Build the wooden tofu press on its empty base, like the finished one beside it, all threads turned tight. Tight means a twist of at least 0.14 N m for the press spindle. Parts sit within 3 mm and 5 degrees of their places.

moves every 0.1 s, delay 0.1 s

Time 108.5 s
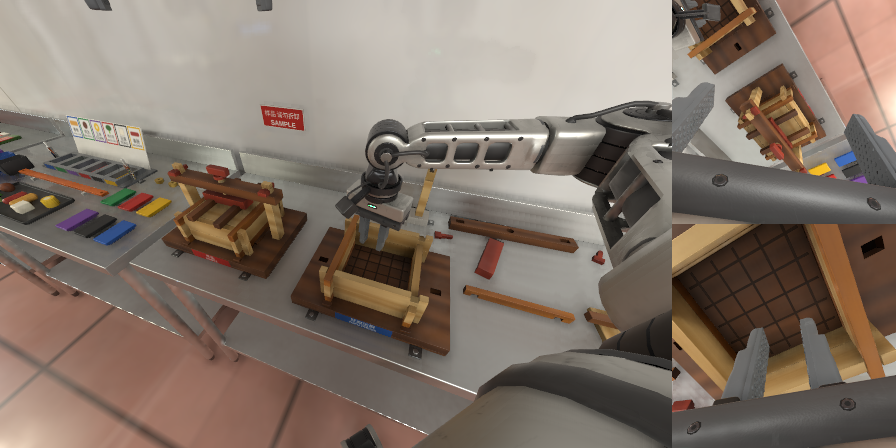C541 R524592336499600501423499563028e596531313 L470499316500600500409500458110e451470252 E475542

R552506487499523499500
R552506488500523499500
R552506488500523500508
R552506487500523500500
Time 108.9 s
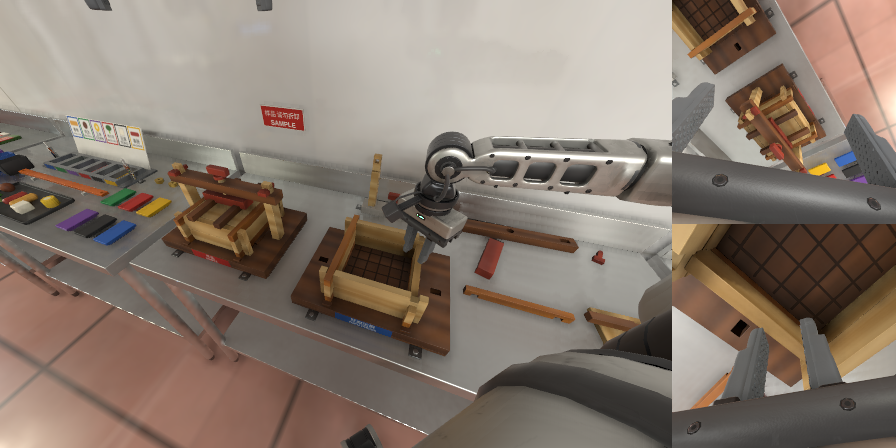C541 R547595330500600500449500586028e613532294 L470499316500600500409500458110e451470252 E475542

R552506487500523499500
R551506487499523499500e518501450
R552506488499523500500e514501450
R552506488500523500500e510501451
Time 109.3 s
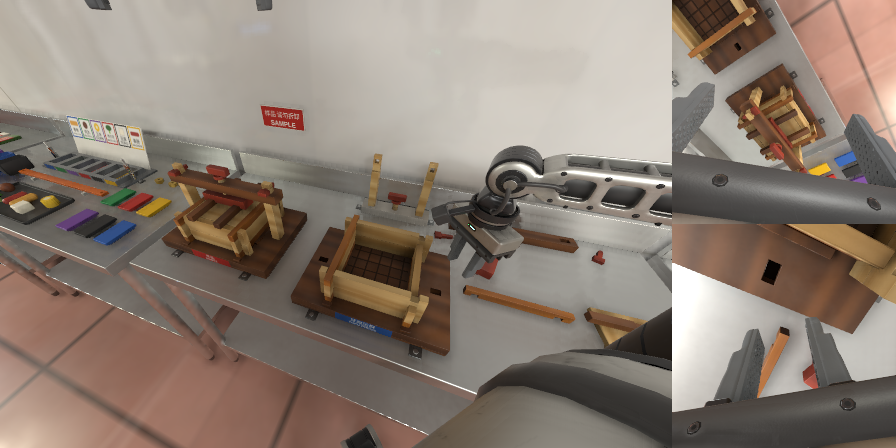C541 R569597325500600500481500598036e621531272 L470498316500600500409500458110e451470252 E475542

R552506488500523499500e507500454 Le500497499
R551506487500523499500e503500459
R551506488500522500500e501499462
R546506489500520500500e499500469
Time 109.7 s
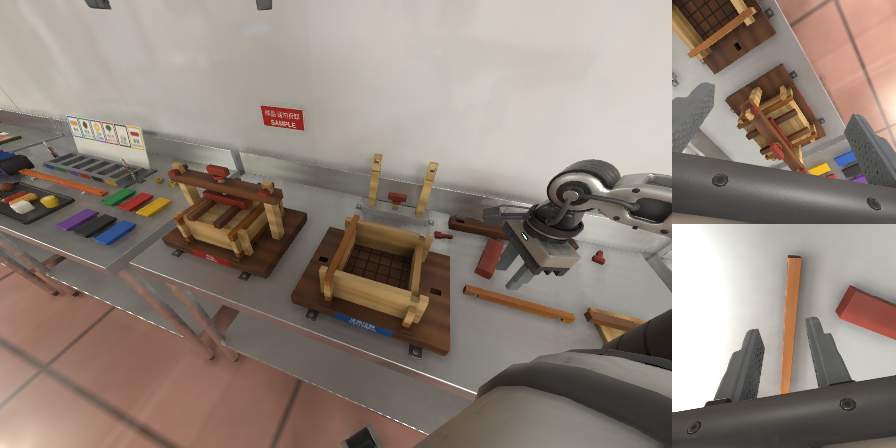C541 R591600319500600500515500599036e623532254 L470499316500600500409500458110e451470252 E475542

R537504491500516500500e499499477
R521502495500509499500e499500489
hold
hold
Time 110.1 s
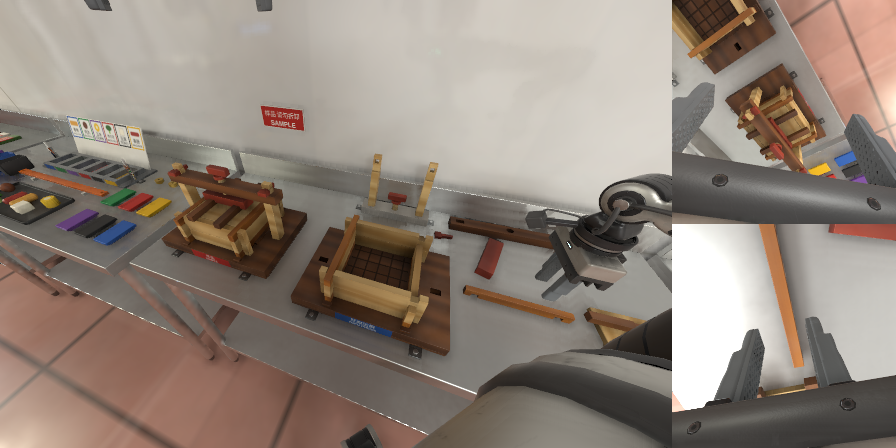C541 R604601316500600500534500594036e623532248 L470499316500600500409500458110e451470252 E475542

R500500500500500500500
R499502500500500500494
R492512503
R486524505
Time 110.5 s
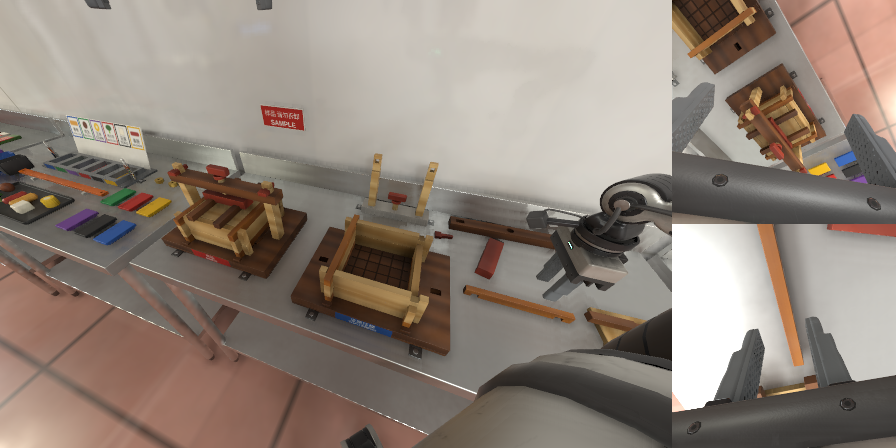C541 R604602316500600500534500594030e623532249 L470499316500600500409500458110e451470252 E475542

R488534505
R493538502e500503517
R497531500e499505514
R499520500
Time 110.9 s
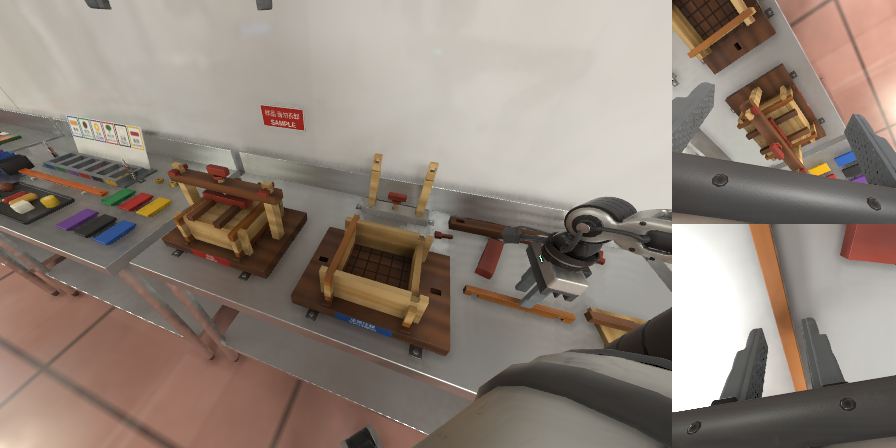C541 R600616318500600500534500594030e623533256 L470498316500600500409500458110e451470252 E475542

R500509501
R500503500
hold
R500500500500500500470
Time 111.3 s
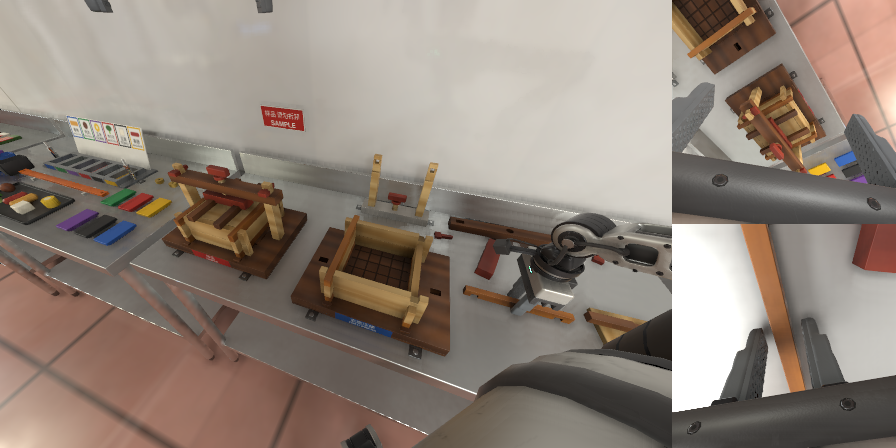C541 R600621318500600500534500594030e623533258 L470499316500600500409500458110e451470252 E475542

hold
hold
hold
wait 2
R499487501500494500500
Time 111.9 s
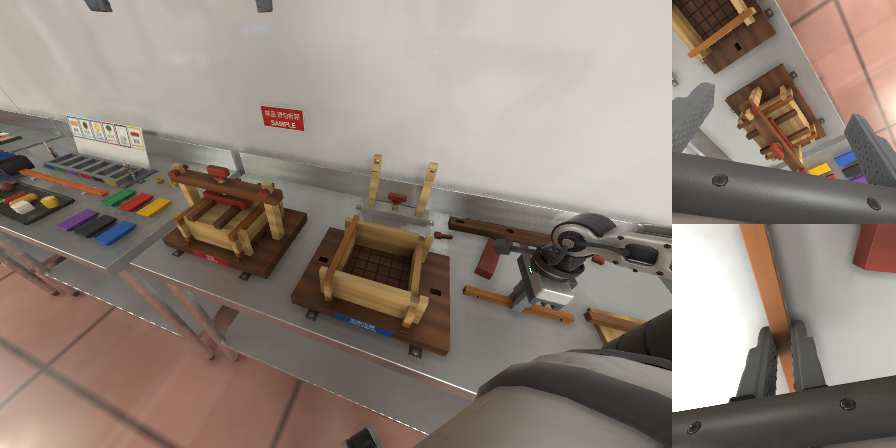C541 R599621318500600500534500594013e623533258 L470499316500600500409500458110e451470252 E475542

R496474502500486500500
R487465505500478500500e500499497
R478462510500473500500e500501506
R469466516500471500500e499501521
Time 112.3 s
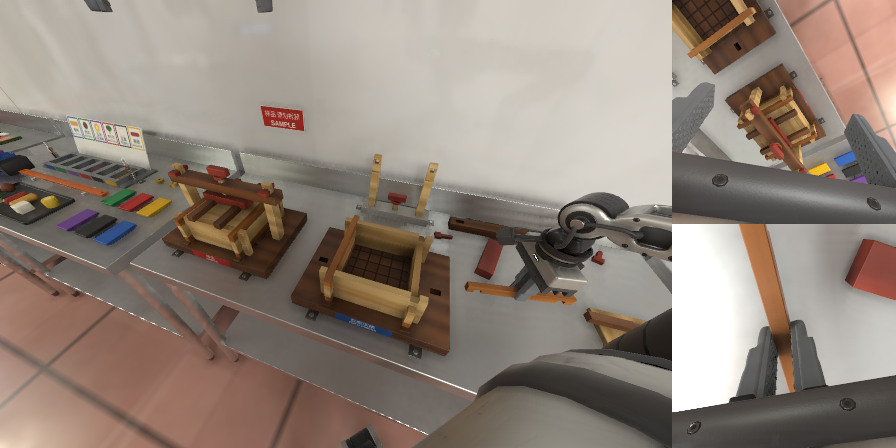C541 R594607320500600501505499600013e623533257 L470499316500600500409500458110e451470252 E475542

R464473518499470500500e498501531
R460480519499470500500
R457484520500470500500
R455485518501470500500
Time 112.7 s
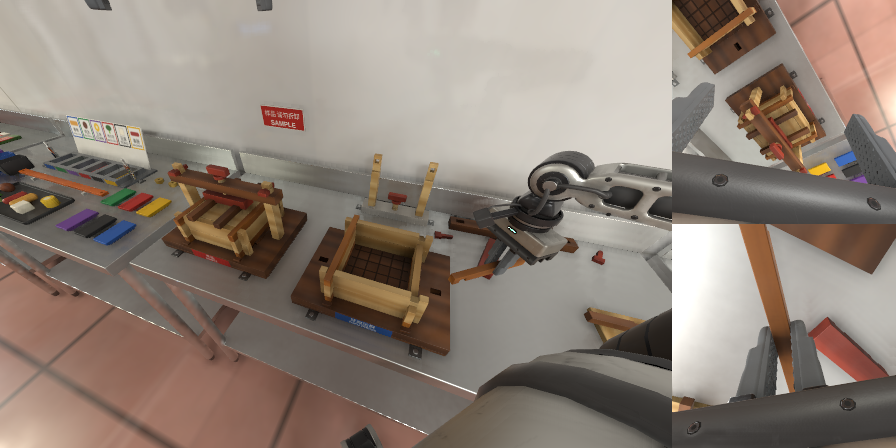C541 R577597329500600500461500592013e621532272 L470499316500600500409500458110e451470252 E475542

R455485515500470501500
R454485509500471501500
R453486502500471500500
R454487492500470500500
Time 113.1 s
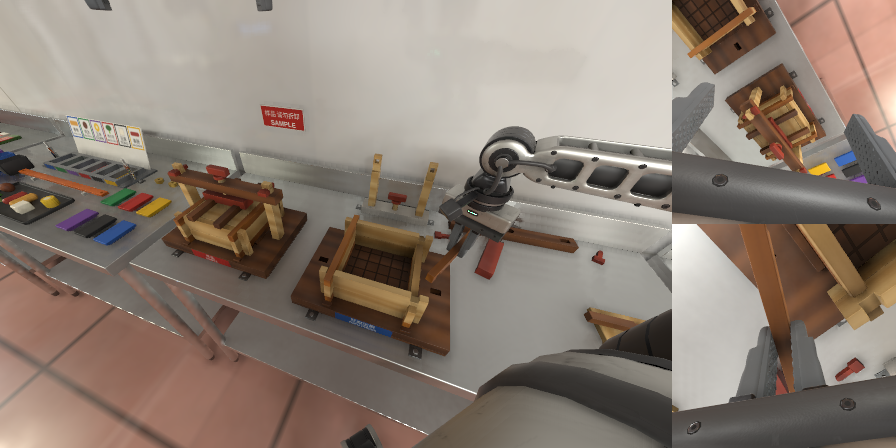C541 R558591332500600500425500566013e615532289 L470499316500600500409500458110e451470252 E475542

R458491485500471500500
R469501485500477500500
R480510490500484501500
R490509495500492501500
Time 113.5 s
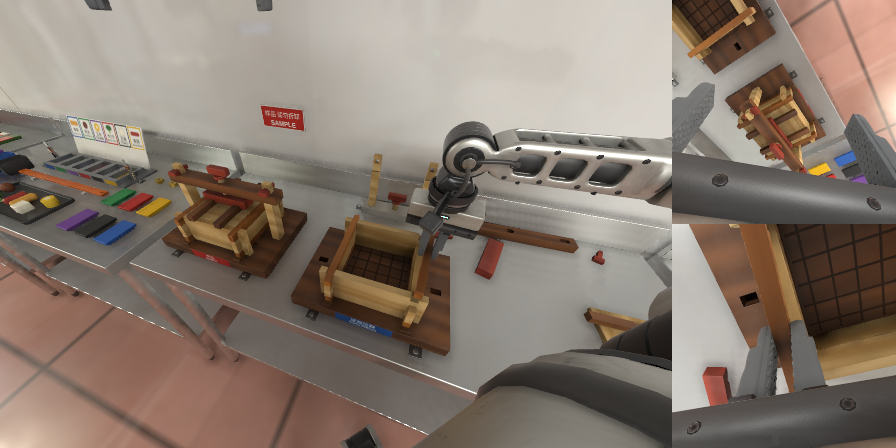C541 R544590327501600500408500539013e611531298 L470499316500600500409500458110e451470252 E475542

hold
hold
hold
hold
R500502500
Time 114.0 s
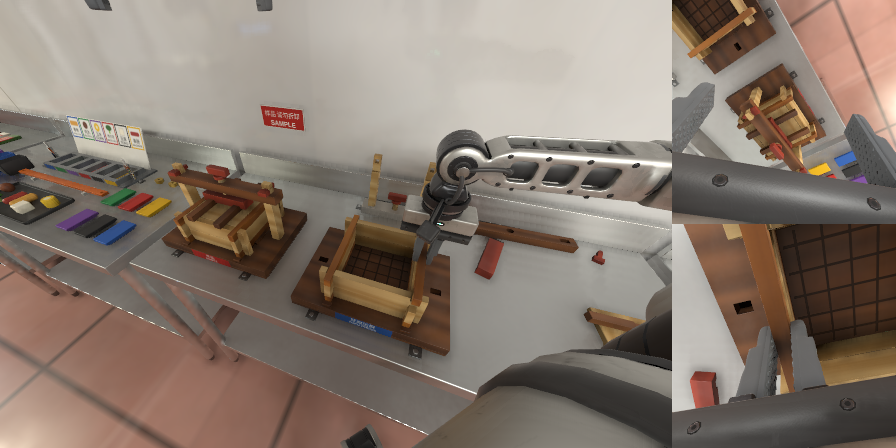C541 R543591327500600500406500535013e609532299 L470499316500600500409500458110e451470252 E475542

R500504500
R500505500
R500505500
R500506500
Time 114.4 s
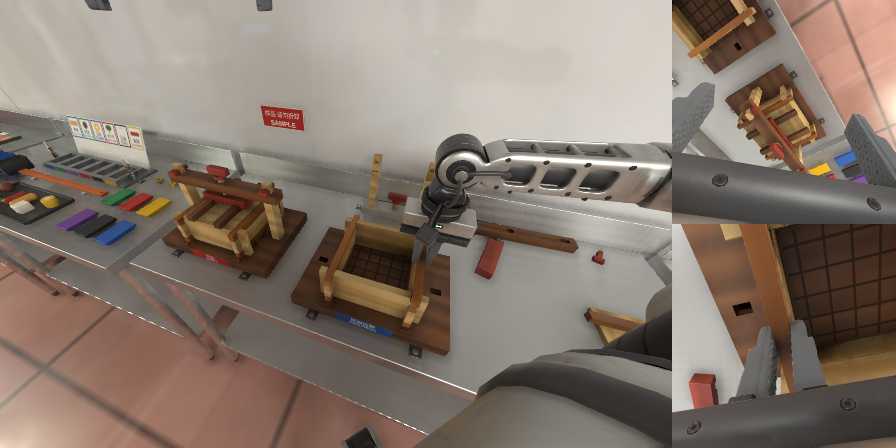C541 R543593327500600500406500535013e609532299 L470499316500600500409500458110e451470252 E475542

R500506500
R500506500
R500505500
R500505500
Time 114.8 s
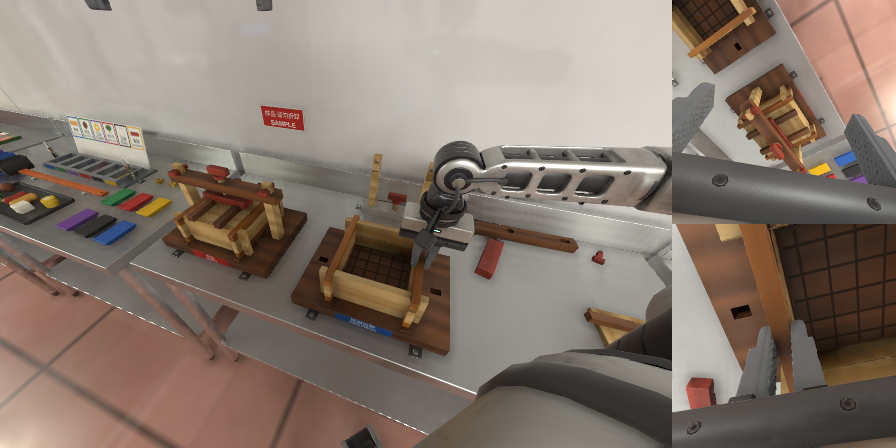C541 R543596327500600501406500535013e609532299 L470499316500600500409500458110e451470252 E475542

R500507500
R500507500
R500504500
hold
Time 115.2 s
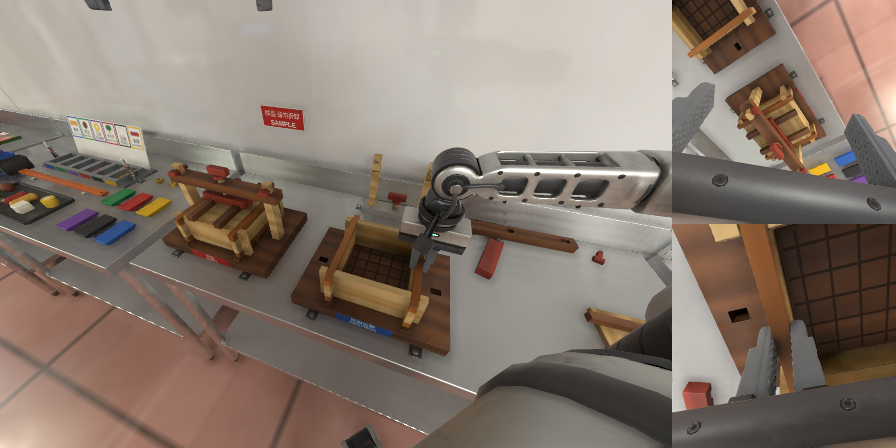C541 R543598327500600500406500535013e609533300 L470499316500600500409500458110e451470252 E475542

hold
R500501500500500500515
hold
hold
hold
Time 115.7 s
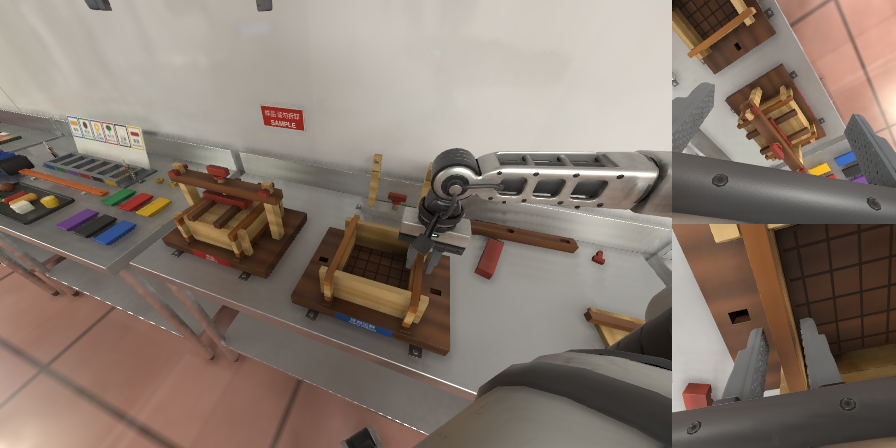C541 R543598327500600500406500535028e609533300 L470499316500600500409500458110e451470252 E475542

hold
hold
R505486499500503500500
R513474496500507500500
R529481491500513500500
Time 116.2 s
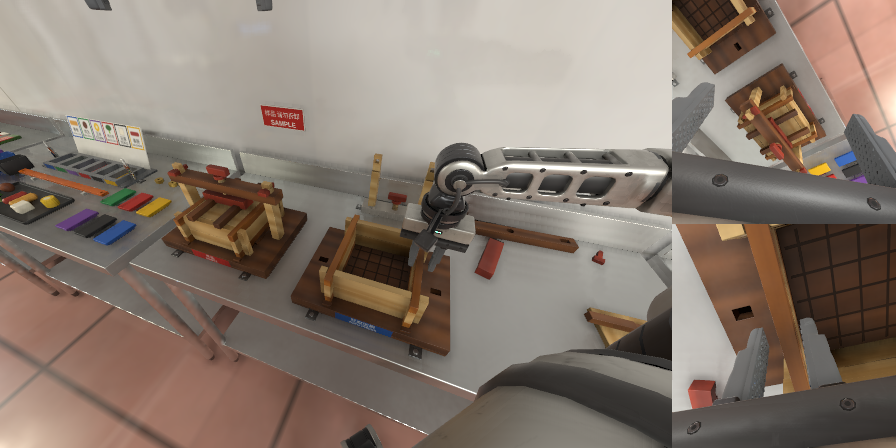C541 R545593326500600500408500539028e611532296 L470499316500600500409500458110e451470252 E475542

R543496486500518500500
R550505484500520500500e525503444 Le499500500
R551507484500520500500
R550508484500520500500
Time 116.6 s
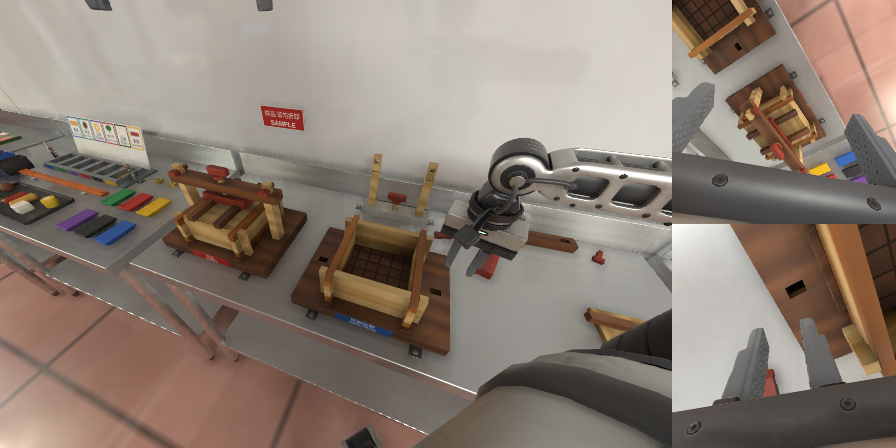C541 R565593320499600500422499563028e621533274 L470499316500600500409500458110e451470252 E475542

R551508484499520499500
R550507484499520499500e504501448
R550507484500520499520e500502450
R550507484500521500500e497501453
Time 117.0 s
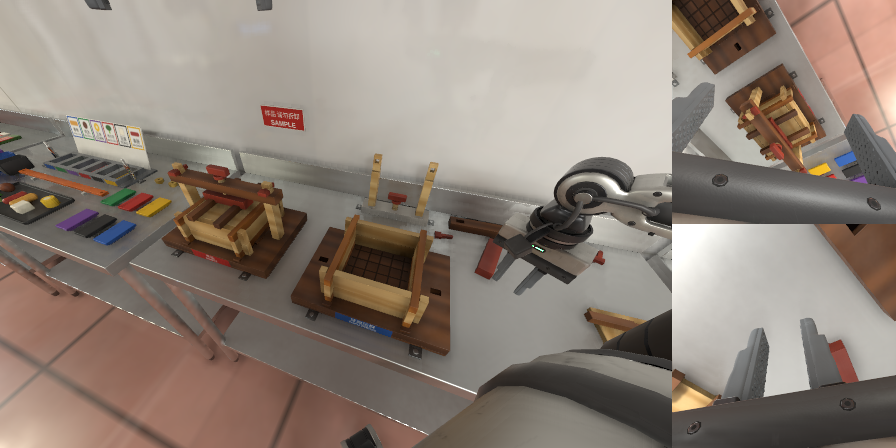C541 R587596313500600500445500583043e623533251 L470499316500600500409500458110e451470252 E475542

R551507484500521500526e494499461
R551507484500520499500e493500467
R550507484500520499521e493501472
R550507484500520500500e493502476
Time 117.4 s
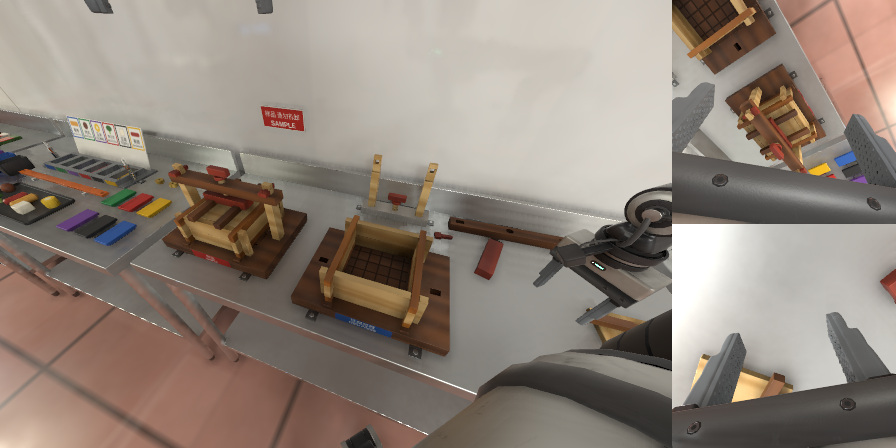C541 R608599306500600500473500596090e620533235 L470499316500600500409500458110e451470252 E475542

R551507484500520500520
R550507484500520499500
R550507484500520499500
R550507485500520500500e498504495
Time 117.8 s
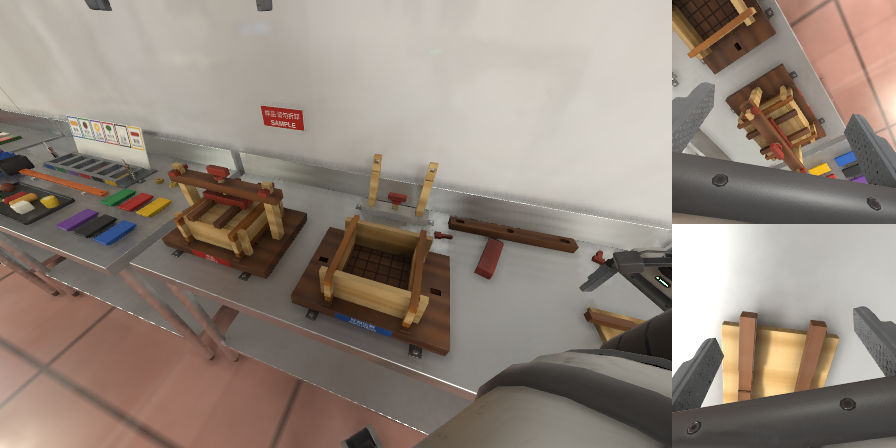C541 R630602299500600500502500600110e618533229 L470499316500600500409500458110e451470252 E475542

R550507485500520500500e499506498
R544506486500518499500e500507501
R535505489500514499500
R520503494500508499500
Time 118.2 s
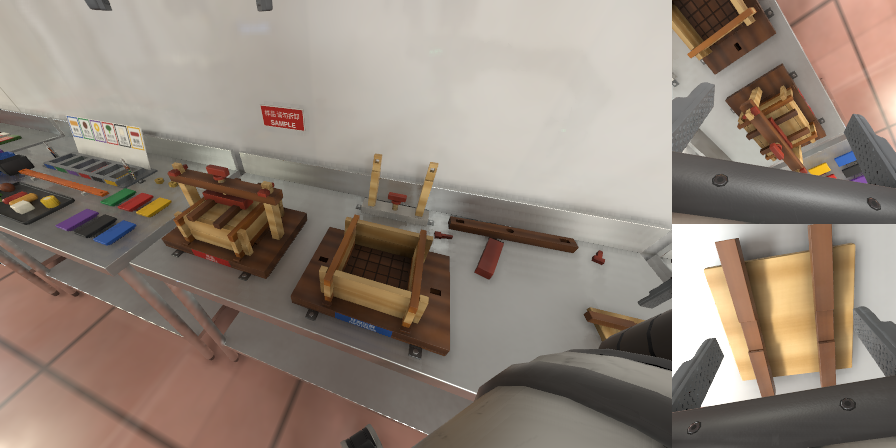C541 R649605293500600500529500596110e618536229 L470499316500600500409500458110e451470252 E475542

hold
hold
R500499500500500500500
hold
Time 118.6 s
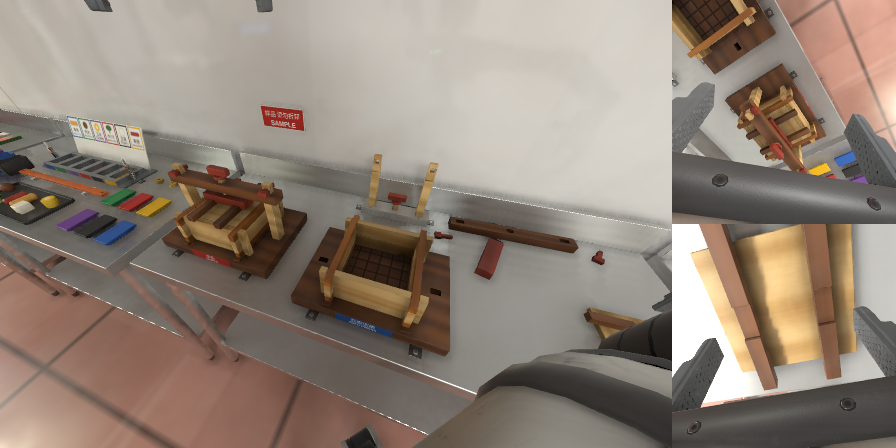C541 R651605292500600500531500595110e618536229 L470499316500600500409500458110e451470252 E475542

hold
R500517500
R500532501
R500532501
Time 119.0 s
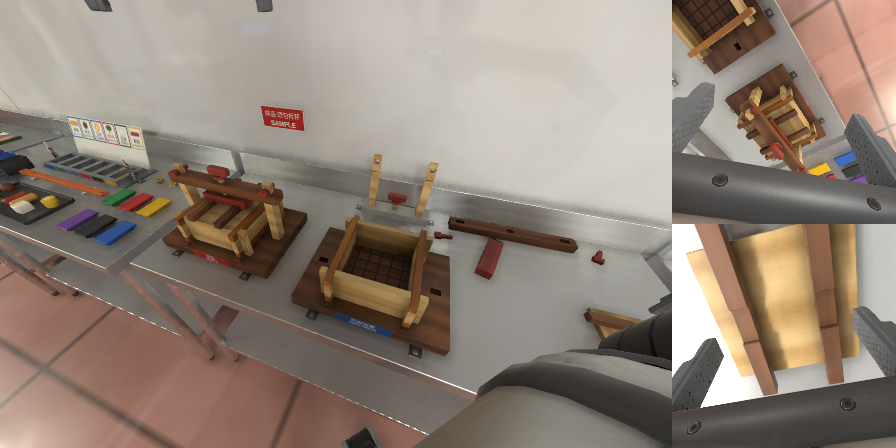C541 R651612292500600500531500595110e618538230 L470499316500600500409500458110e451470252 E475542

R500523500e500510503
R499512500e500508502
R500504500
hold
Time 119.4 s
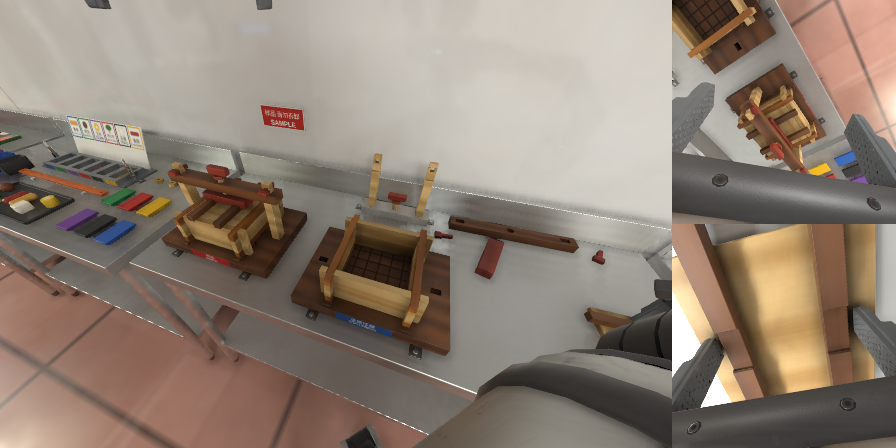C541 R651618292500600500531500595110e618540232 L470499316500600500409500458110e451470252 E475542

R500500500500500500460
R500500500500500500460
R500500500500500500460
R500500500499500500490
R500500500500500500490
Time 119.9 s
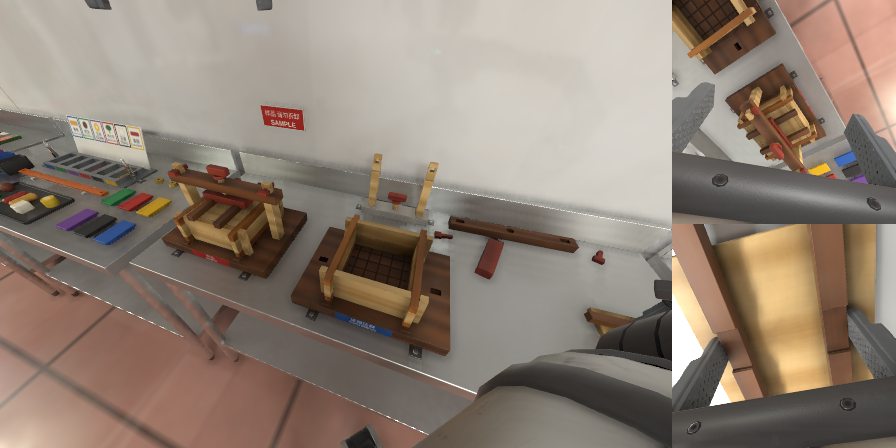C541 R651618292500600500531500595097e619540232 L470499316500600500409500458110e451470252 E475542

R500500500500500500490
hold
hold
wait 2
R491488503499494500500
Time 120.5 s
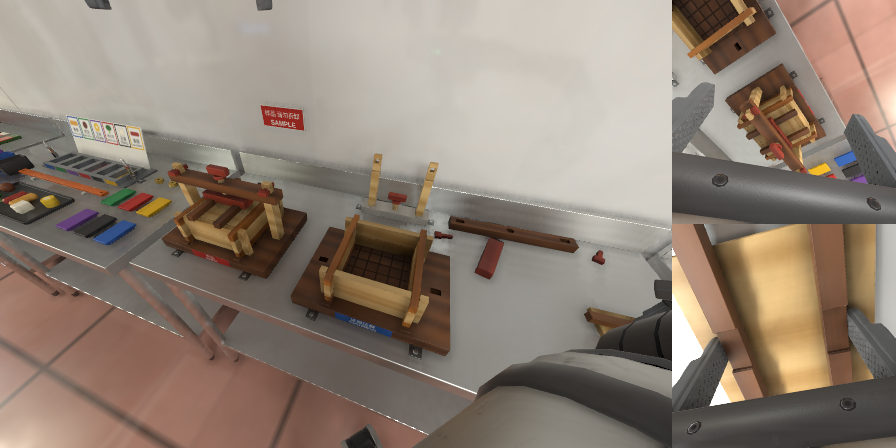C541 R651618292500600500531500595097e618540232 L470499316500600500409500458110e451470252 E475542

R481477506499487500500
R466475511500480500500e499488494
R455479514500476500500e499493496
R449482516500474500500
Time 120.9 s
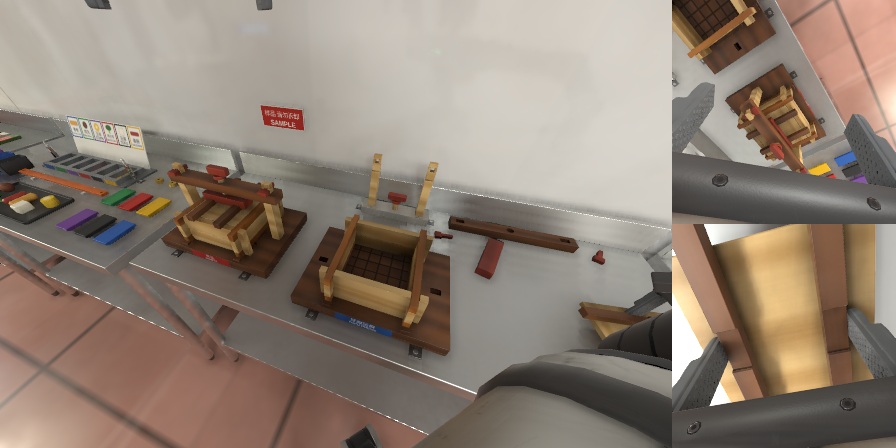C541 R640610296500600500509500600097e618536230 L470499316500600500409500458110e451470252 E475542

R448483517500474501500
R448484517500474501500e504494510
R449483517500474500500e505497514 Le501499499
R449483517500474500500e506497517
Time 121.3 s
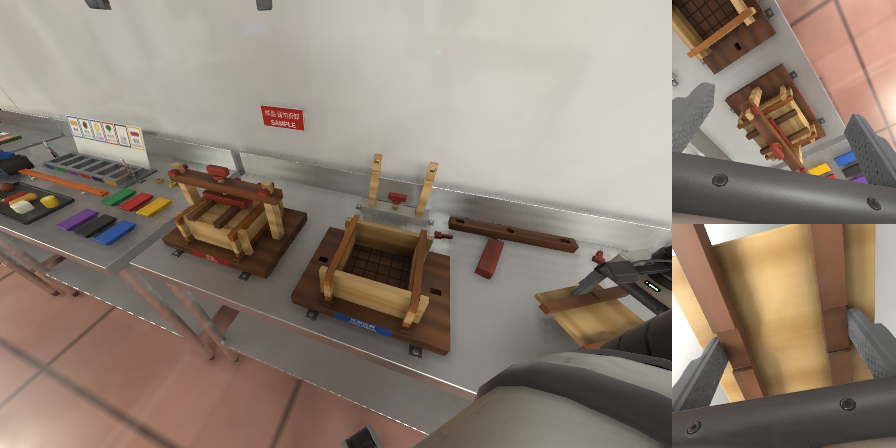C541 R618602303500600500471500596097e620533233 L470498316500600500409500458110e451470252 E475542

R448483517500474501500e507497523
R448484517500474501500e507499529
R449483517500474500500e506501536
R449483517500474500500
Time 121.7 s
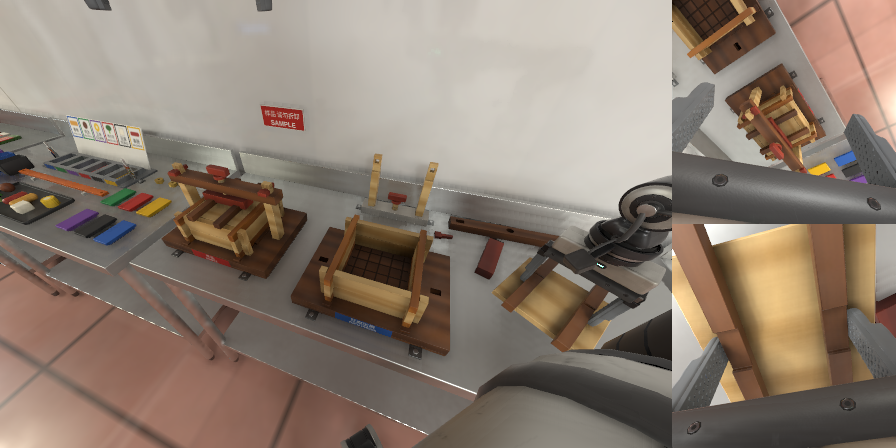C541 R596596310500600500436500577097e622532246 L470499316500600500409500458110e451470252 E475542

R448483517500474501500
R448484516500474501500
R448484516500475501500
R449483517500482500500
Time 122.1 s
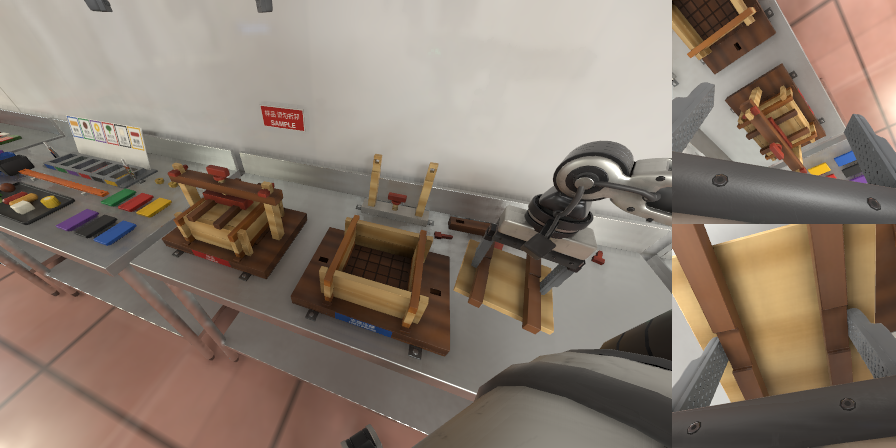C541 R574589317500600500412500547097e622532268 L470499316500600500409500458110e451470252 E475542

R449483517500490500500
R448483517
R448483517
R448485517
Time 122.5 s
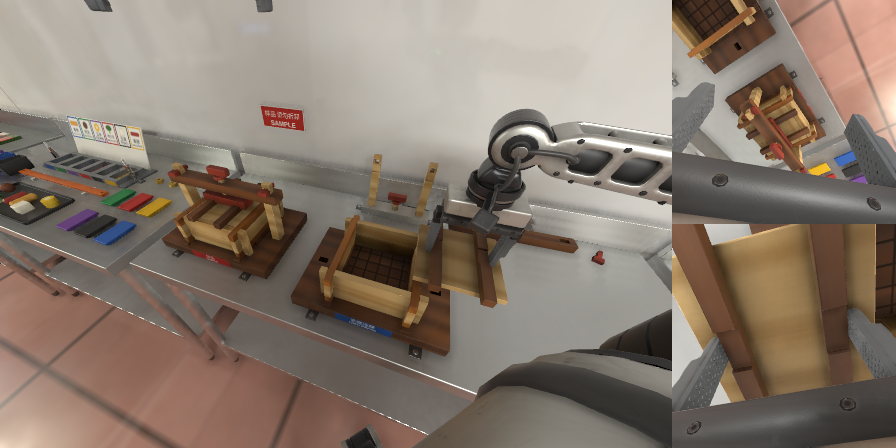C541 R551582325500600499406501534097e613531294 L470499316500600500409500458110e451470252 E475542

R448489517
R450500516e460493543
R454513515e462497536
R470524510e474504522
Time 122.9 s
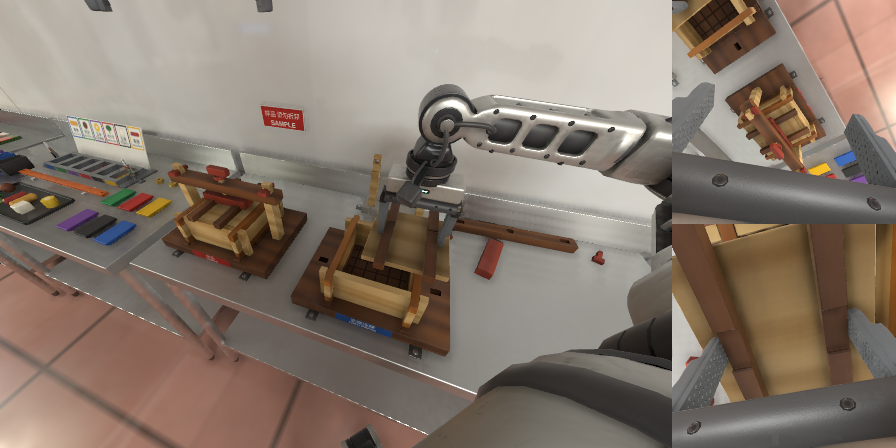C541 R530580332501600499406501535097e596529313 L470499316500600500409500458110e451470252 E475542

R486529504e490508509
R497519502
R500507501
R500500500
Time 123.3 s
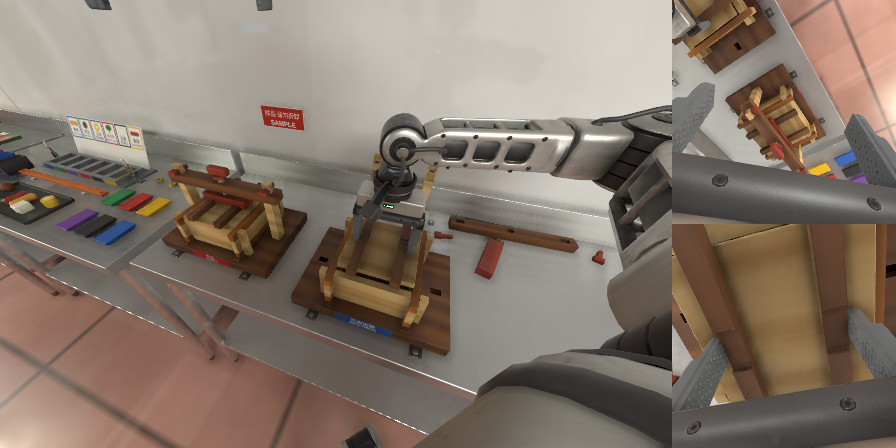C541 R523589334500600500406500535097e593531316 L470499316500600500409500458110e451470252 E475542

hold
hold
R500500500
R499502499
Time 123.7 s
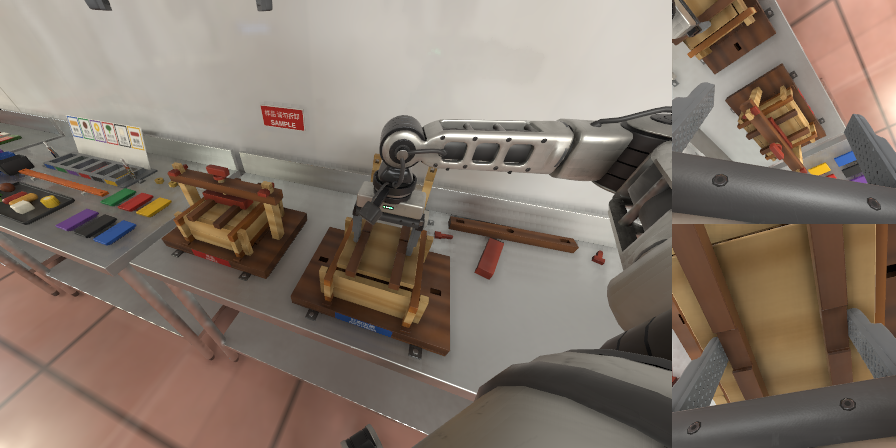C541 R524589334500600500406500535097e593531316 L470499316500600500409500458110e451470252 E475542

R499504499
R500505500
R500505500
R500505500
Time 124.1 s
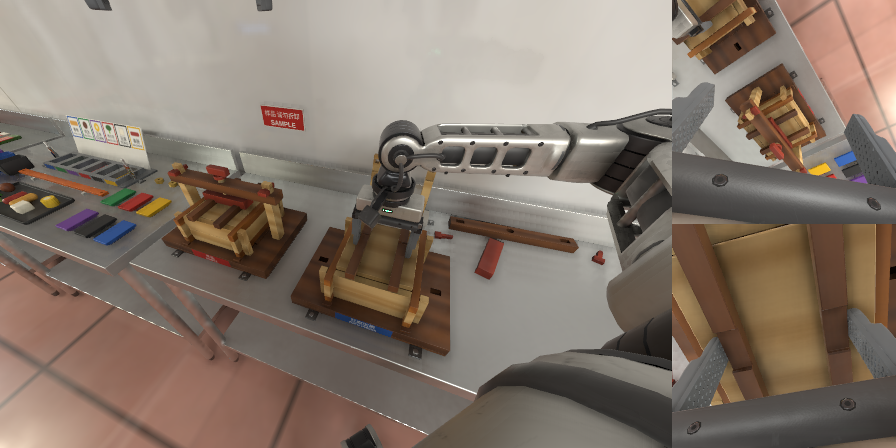C541 R523591334500600500406500535097e593532316 L470499316500600500409500458110e451470252 E475542

R500505500
R500505500
R500504500
hold
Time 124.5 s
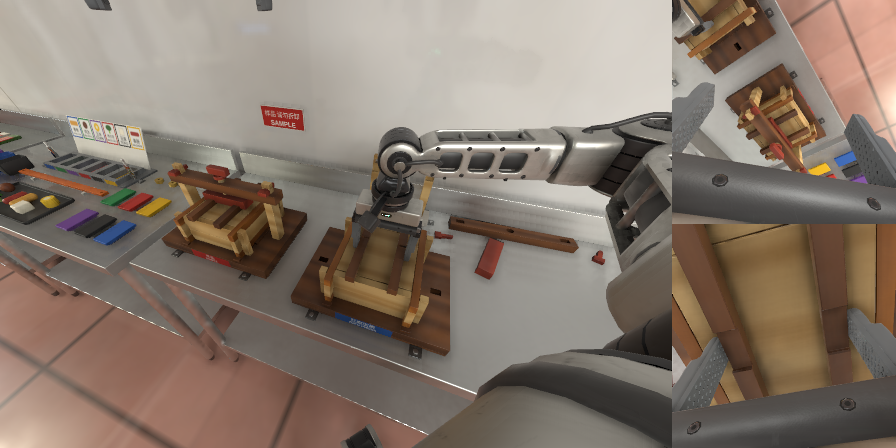C541 R523593334500600500406500535097e593532316 L470499316500600500409500458110e451470252 E475542

hold
R500501499500500500512
hold
hold
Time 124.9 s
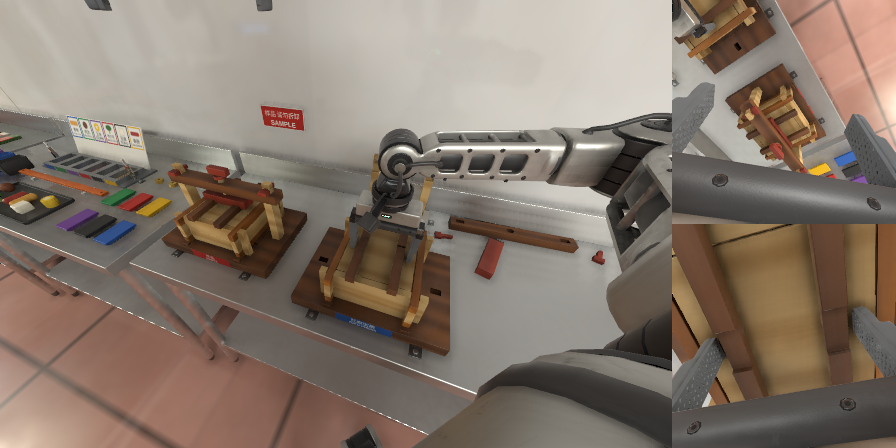C541 R523594334500600500406500535109e593533316 L470499316500600500409500458110e451470252 E475542

hold
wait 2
R501483501500501500500
R505467502500502500491
R519465504500503500500
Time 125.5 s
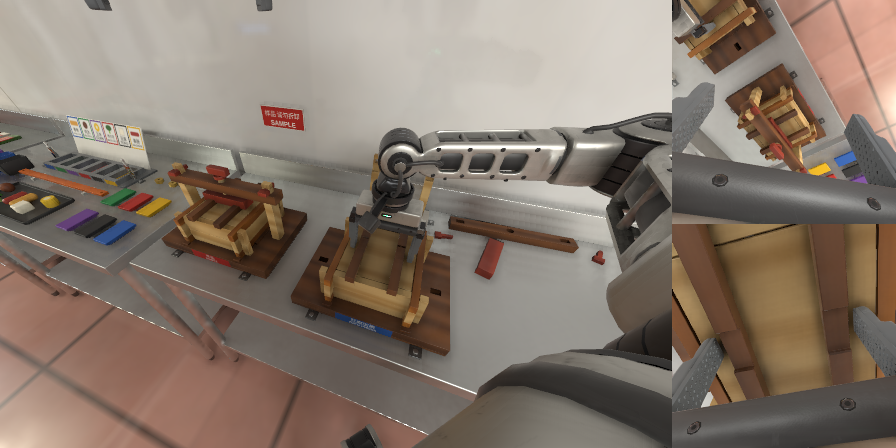C541 R524589334500600500406500535105e594531315 L470499316500600500409500458110e451470252 E475542

R534474507500504500490
R544489509500505500500
R549503510500506500490
R550512511500506499500
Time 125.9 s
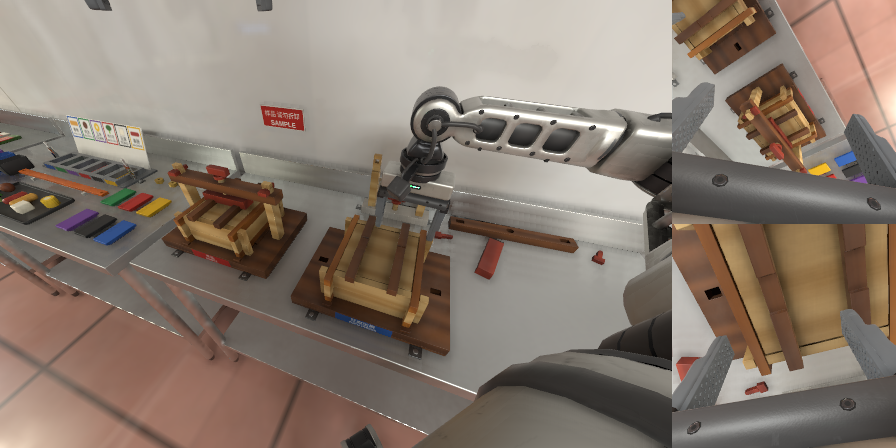C541 R539581337499600500409499541081e606530304 L470499316500600500409500458110e451470252 E475542

R549515511500505499491
R549517510500505500500
R549517511500505500490
R549517511500505500500
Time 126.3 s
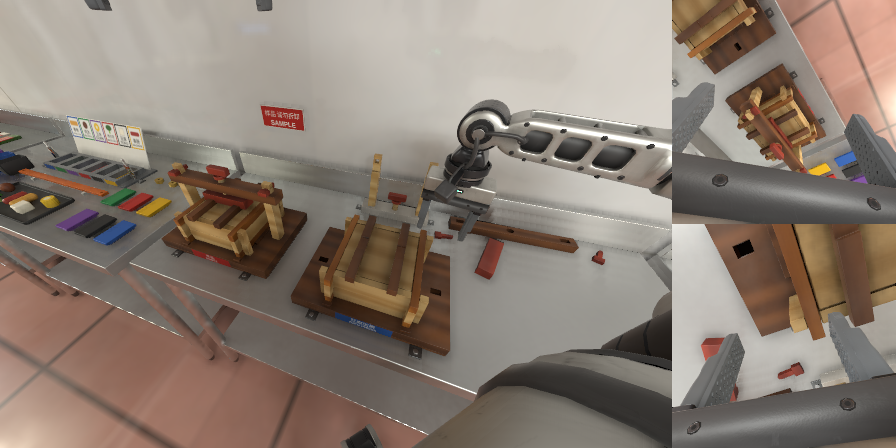C541 R560587341499600500413500549062e614531291 L470499316500600500409500458110e451470252 E475542

R549517511500505499490
R549517510500506499500
R548516510500506500500
R548517511500505500500e505501490
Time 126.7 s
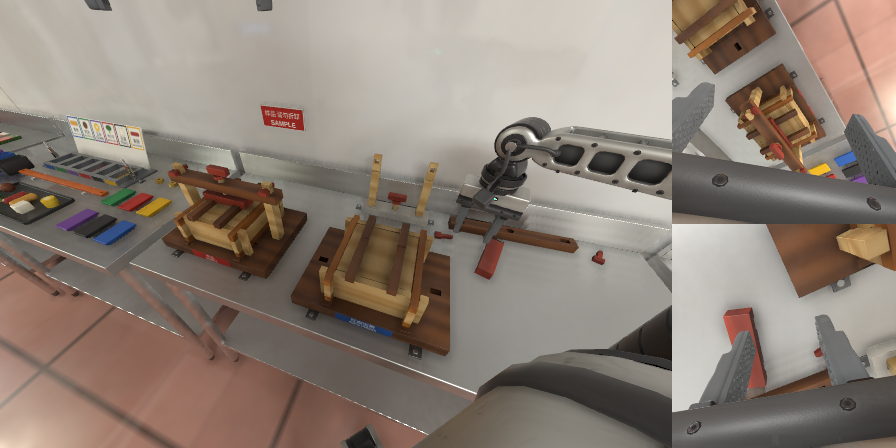C541 R581595346500600499417500556051e618531284 L470499316500600500409500458110e451470252 E475542

R547517511501505499500e503502494
R538520508501505499500e501502498
R527521505500504500500e500502500 Le499497499
R514514503500502500500
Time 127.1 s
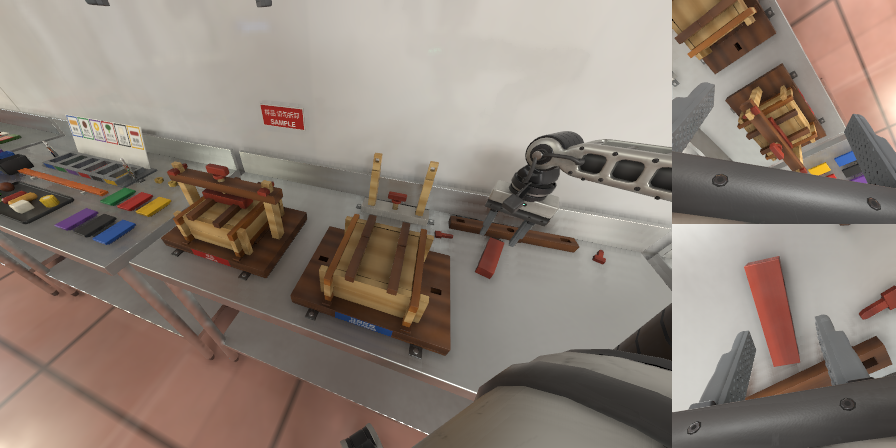C541 R599602350500600500421500562051e618531282 L470498316500600500409500458110e451470252 E475542

R504505502
R500501500
hold
hold
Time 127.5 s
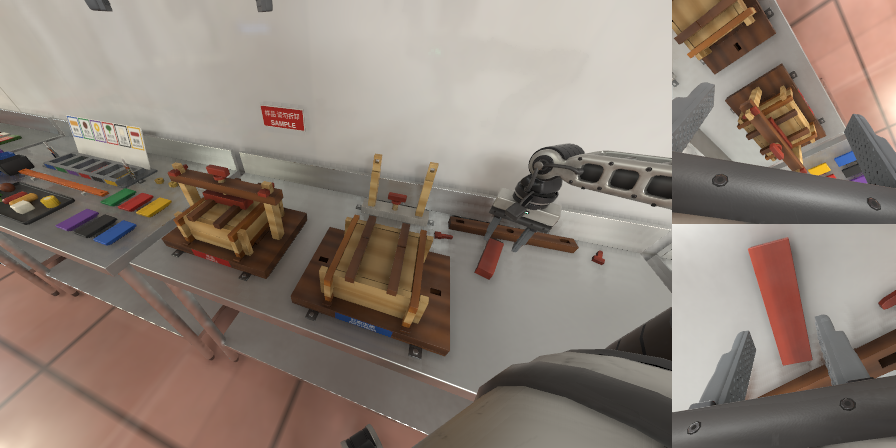C541 R602605350500600500422500562051e618532283 L470499316500600500409500458110e451470252 E475542

hold
R499518500
R499536500
R500537500
R501526500
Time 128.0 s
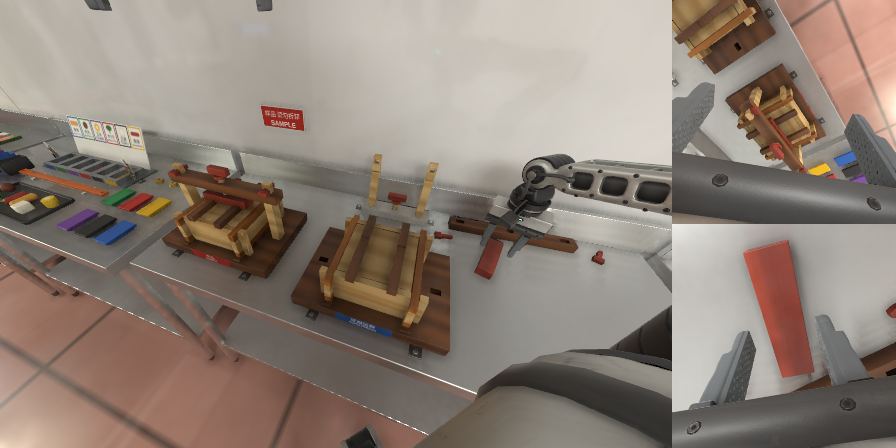C541 R601615350500600500422500562051e617532286 L470499316500600500409500458110e451470252 E475542

R500513500
hold
hold
R500500500500500500460
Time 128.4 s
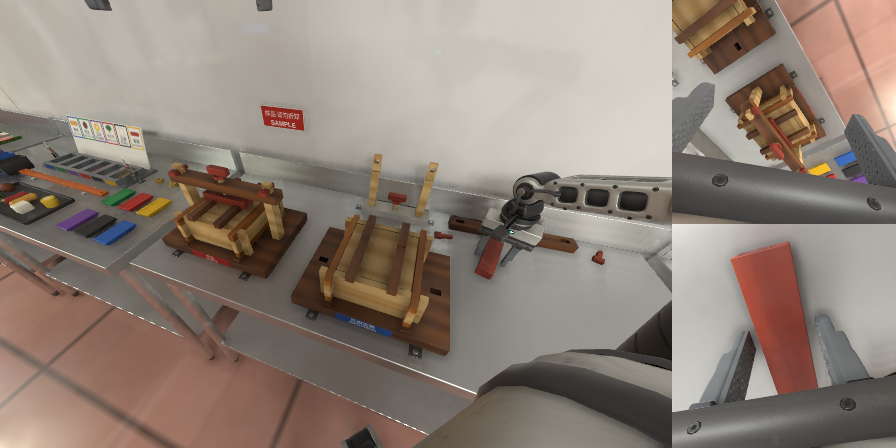C541 R601620350500600500422500562051e616533287 L470499316500600500409500458110e451470252 E475542

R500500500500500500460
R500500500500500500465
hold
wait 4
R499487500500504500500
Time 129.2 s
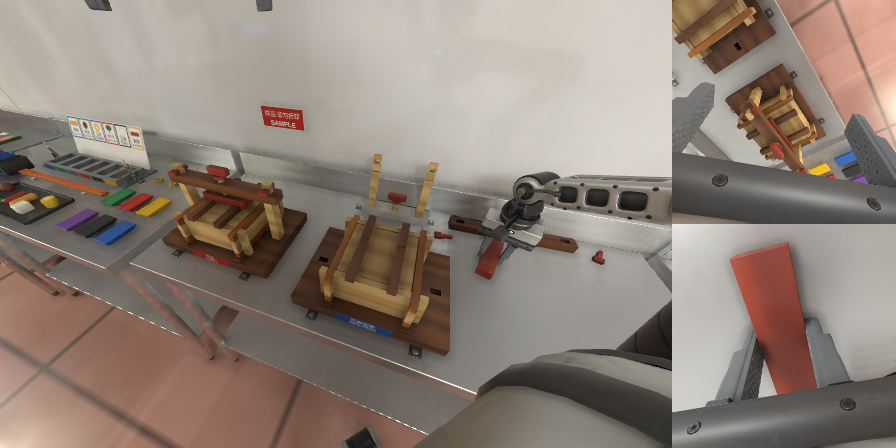C541 R601620350500600500422500562035e616533287 L470499316500600500409500458110e451470252 E475542

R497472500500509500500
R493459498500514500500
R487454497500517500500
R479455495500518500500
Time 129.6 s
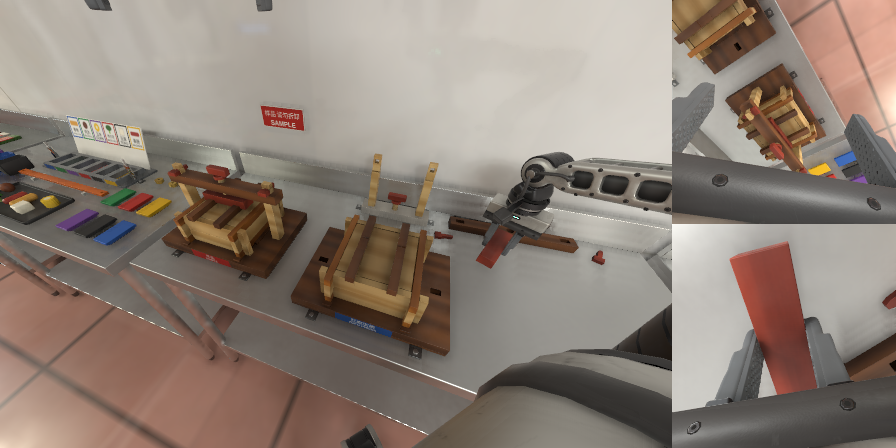C541 R598604350500600500435500576035e618531283 L470499316500600500409500458110e451470252 E475542

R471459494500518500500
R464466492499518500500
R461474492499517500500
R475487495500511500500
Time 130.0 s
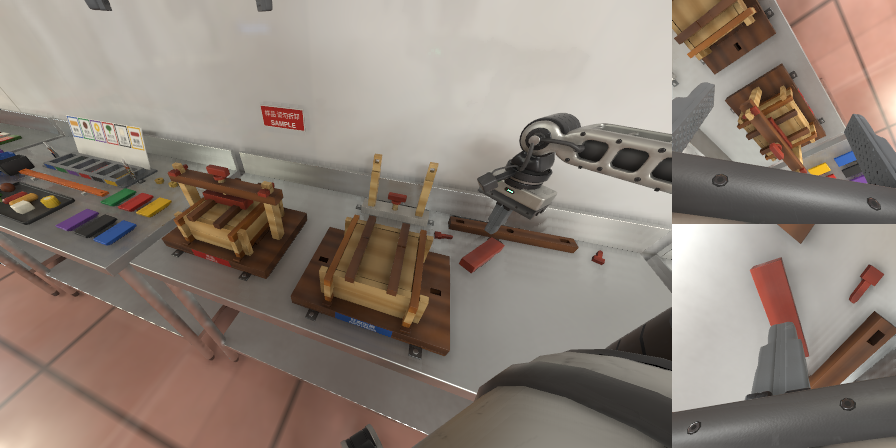C541 R584589347500600500457500590000e618531283 L470499316500600500409500458110e451470252 E475542

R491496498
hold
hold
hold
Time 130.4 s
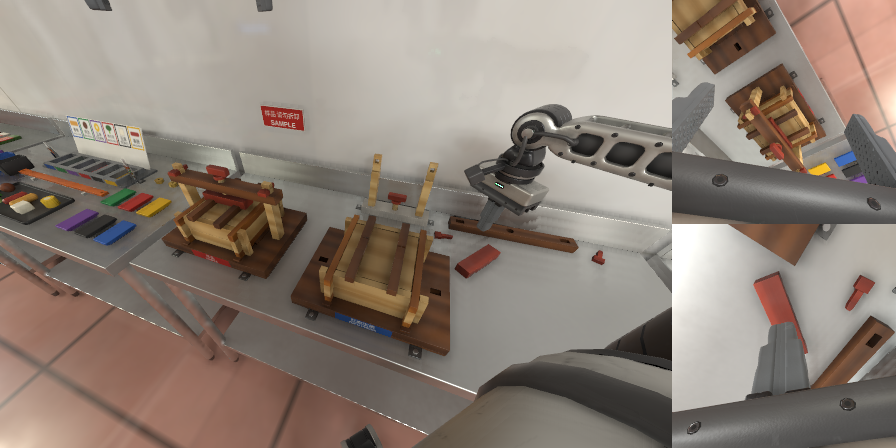C541 R582588346500600500460500592000e618531284 L470499316500600500409500458110e451470252 E475542

R506510501500498500540
R513521502500496500540
R519529503500494500540
R520531503500493500524
